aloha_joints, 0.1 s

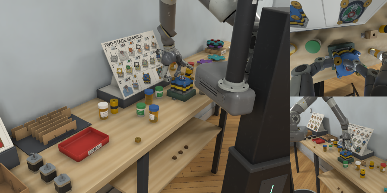R joints -46 48 -38 113 21 33 51, 565 61 108, 9 -22 -97, 38 -89 24, 25, tips 0 -25 158, 30 124 157, 0 23 161, -30 123 158. Torso joints 893. Base. Camera -662 644 647, 85 -29 -44, -32 -95 1
[-0.795, 0.839, -0.662, 1.964, 0.360, 0.570, 0.893, 0.16, 0.000, -0.025, 0.158, 0.030, 0.124, 0.157, 0.000, 0.023, 0.161, -0.030, 0.123, 0.158, 0.893, 0.000, 0.000, 0.000]

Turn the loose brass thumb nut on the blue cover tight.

[-0.651, 0.735, -0.492, 2.051, 0.291, 0.356, 0.573, 0.16, 0.000, -0.025, 0.158, 0.030, 0.124, 0.157, 0.000, 0.022, 0.161, -0.030, 0.124, 0.158, 0.893, 0.000, 0.000, 0.000]
